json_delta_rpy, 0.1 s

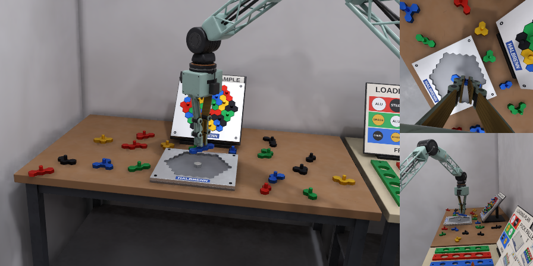R 540 752 97, -1 -3 -100, 84 -54 0, 11. Base. Camera -828 617 609, 94 10 -34, 12 -99 5

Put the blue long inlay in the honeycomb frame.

{"arm": {"position": {"x": 4.5, "y": 18.2, "z": -2.3}, "rotation": {"roll": -0.1, "pitch": -0.2, "yaw": 2.7}, "grip": 0.00}}
